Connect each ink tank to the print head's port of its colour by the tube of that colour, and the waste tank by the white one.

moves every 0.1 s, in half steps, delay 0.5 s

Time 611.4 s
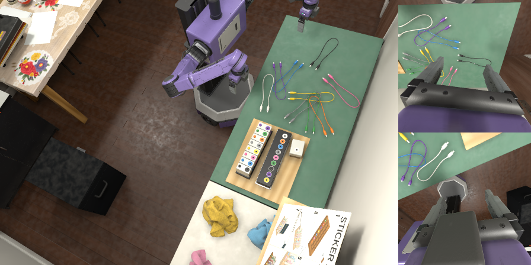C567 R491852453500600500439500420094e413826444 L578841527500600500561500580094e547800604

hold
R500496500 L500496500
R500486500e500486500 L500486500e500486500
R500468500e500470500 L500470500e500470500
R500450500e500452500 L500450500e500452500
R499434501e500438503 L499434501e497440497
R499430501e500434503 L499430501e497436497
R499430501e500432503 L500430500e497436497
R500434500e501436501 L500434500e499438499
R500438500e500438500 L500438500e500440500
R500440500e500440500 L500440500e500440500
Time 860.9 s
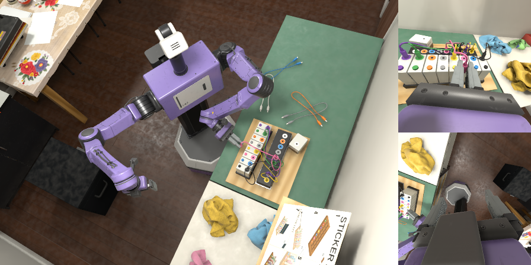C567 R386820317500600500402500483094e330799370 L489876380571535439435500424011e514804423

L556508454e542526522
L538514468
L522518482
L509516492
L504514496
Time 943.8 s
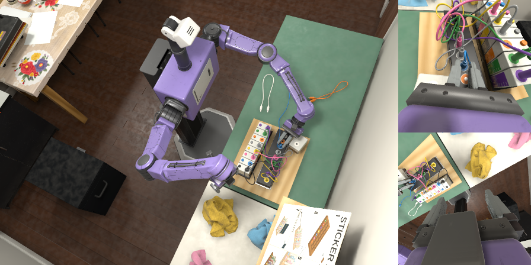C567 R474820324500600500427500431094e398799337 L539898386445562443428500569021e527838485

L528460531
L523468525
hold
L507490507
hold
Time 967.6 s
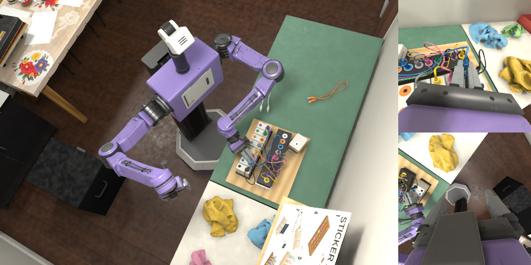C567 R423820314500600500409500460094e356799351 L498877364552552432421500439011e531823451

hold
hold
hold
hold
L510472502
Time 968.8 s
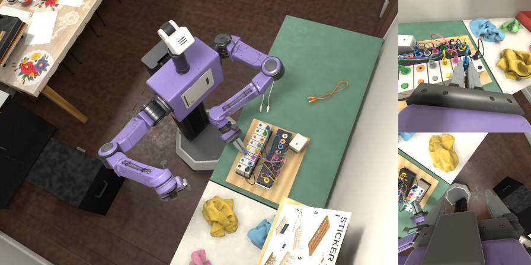C567 R423820313500600500409500460094e356799351 L495869373552553432421500439011e532817453

L411560519485514489500
L391596508486514491500e455526400
L410610496488512492500
L440610490490510495500
L474592489
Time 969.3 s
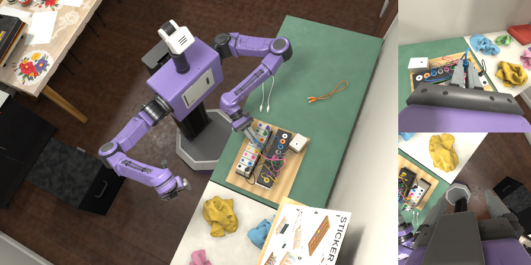C567 R423820314500600500409500460094e356799351 L505853378549545425416499445011e541811471

L491568490496504498500
L499544493
L500526494
L500516497
hold
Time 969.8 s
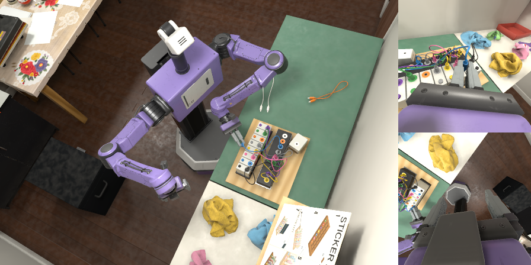C567 R423820314500600500409500460094e356799351 L489873378545536418413500451011e534817455

hold
hold
hold
hold
hold
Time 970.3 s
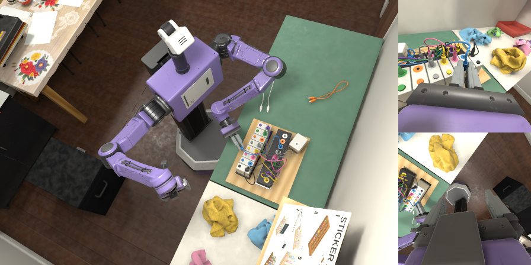C567 R423820313500600500409500460094e356799351 L489877377545535418412500452011e533821453

L518498467
L537498436
L550500413
L553504410
L541512430
L527518453
L514516477
L505510490
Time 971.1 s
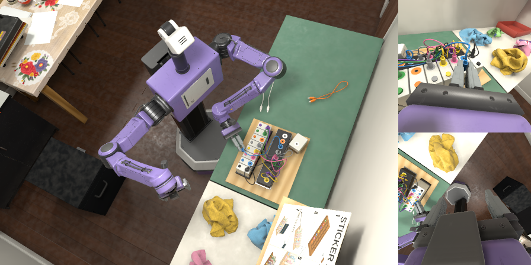C567 R423820314500600500409500460094e356799351 L493877370545535418413500451011e534822454

hold
hold
hold
L500506500
L500512500
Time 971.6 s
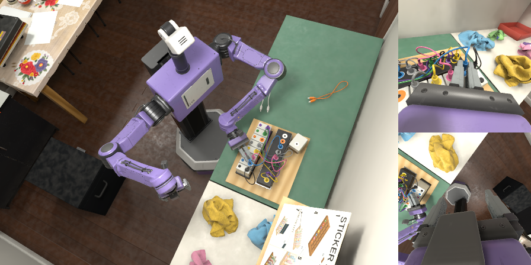C567 R423820314500600500409500460094e356799351 L499880361545535418412500452011e534826454

L500514500
L500514500
L500512500
L500514500
L500516500
L500518500501500501500
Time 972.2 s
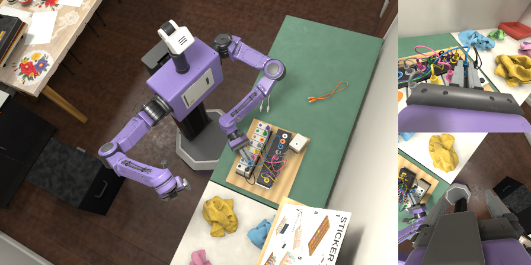C567 R423820314500600500409500460094e356799351 L499881361545535418412500452011e534827453

hold
hold
hold
L501520499504500502500
L501528499506500503500
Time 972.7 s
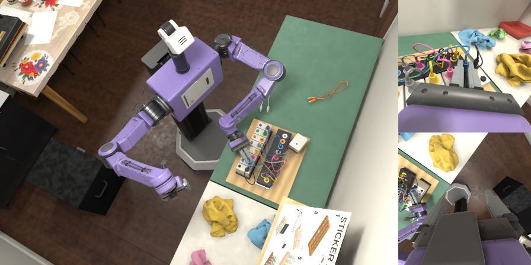C567 R423820314500600500409500460094e356799351 L498883361545535418412500452011e533828453

L501534499
L501536499508500503500
hold
hold
hold
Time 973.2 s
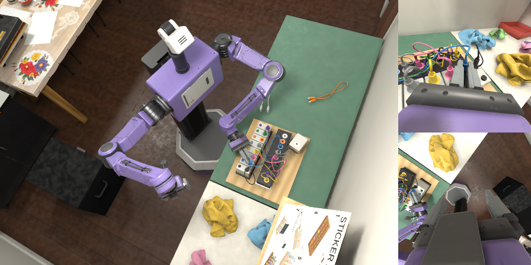C567 R422820314500600500409500460094e356799351 L498884361545534418412500452011e533829453

hold
hold
hold
L503518500506502503500
L501506501503502503500
L501502501
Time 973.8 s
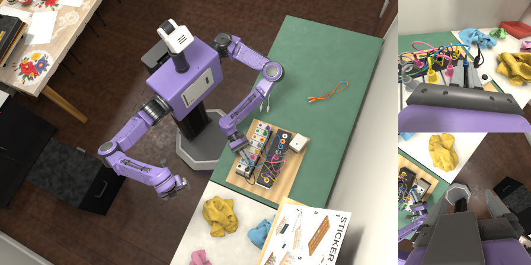C567 R422820314500600500409500460094e356799351 L498885361546534418413500451011e533830452

L501500501501500501500
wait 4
L500498500500500500510
hold
hold
L500500500
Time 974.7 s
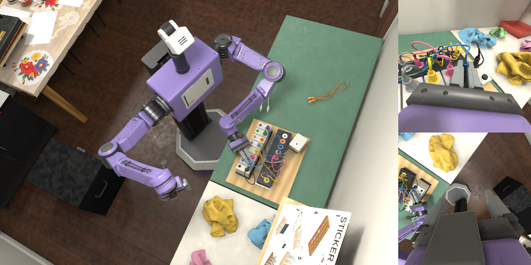C567 R423820314500600500408500460094e356799351 L499885361545535418412500452011e533829453

L495496507
L488488522
L480476537
L474470548
L475470547
L479476539
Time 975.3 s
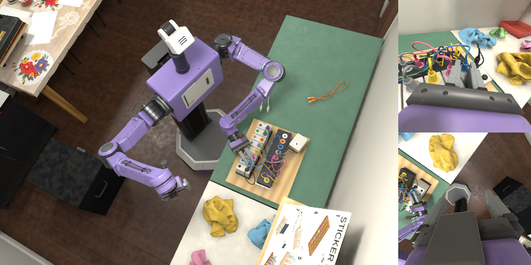C567 R423820314500600500409500460094e356799351 L499885361545535418412500452021e533829453

L486484526
hold
hold
hold
hold
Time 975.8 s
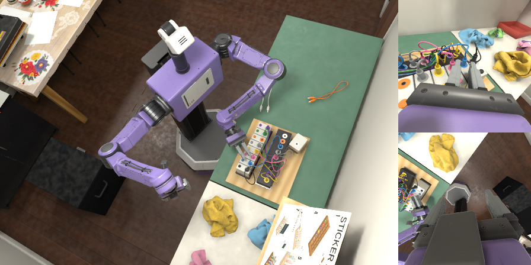C567 R423820314500600500409500460094e356799351 L495880368545535418412500452021e534825454

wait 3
L488498478507496505497
L477496451518490511500
L461494413530482518500
L454494388543476526500
L473504373550472533500
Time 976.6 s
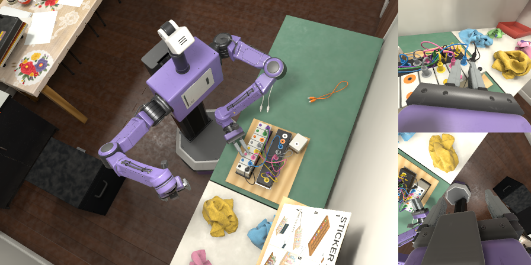C567 R423820314500600500409500460094e356799351 L494879370545535418412500452021e534824454

L500518373551472537500
L526538392537478531500
L539554418523486522500
L535560446
L527554470
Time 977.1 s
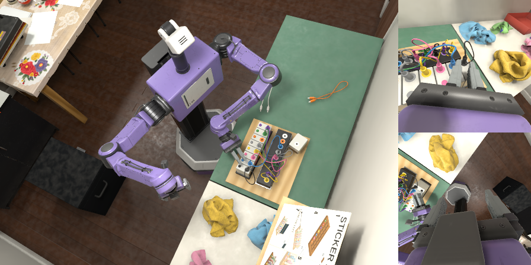C567 R423820314500600500408500460094e356799351 L488878355549553431418501442018e525826443

L516538485
L507522493500502500482
hold
hold
hold
